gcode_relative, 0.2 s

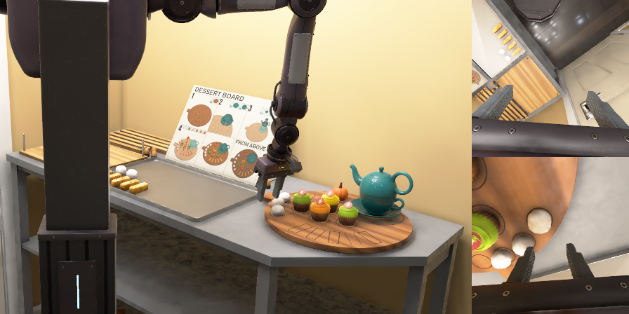R 181 -501 73, 21 10 -97, -43 90 0, 47. L 512 189 592, 0 0 -100, 0 100 0, 110. Base. Camera -1384 -116 665, 94 -17 -29, -16 -99 5

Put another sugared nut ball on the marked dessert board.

T1 G91 G1 X32.6 Y34.7 Z3.4 A0.0 B0.0 C-2.7 S52.8
T2 G91 G1 X0.1 Y0.3 Z-0.1
